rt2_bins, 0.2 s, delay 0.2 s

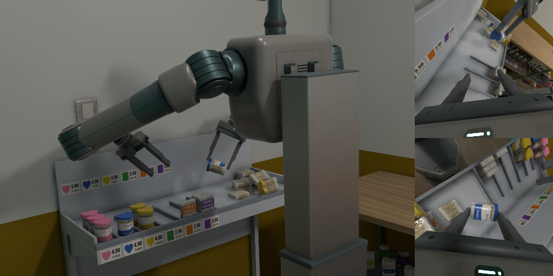R 567 -147 158, 16 43 -89, 63 65 43, 79. L 596 120 180, -13 -68 -72, -78 -38 50, 81. Base. Camera -991 999 630, 80 -56 -19, -58 -81 -5

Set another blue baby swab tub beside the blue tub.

0 131 139 133 131 108 151 103 129 103 134 109 113 117 93 128 128 128
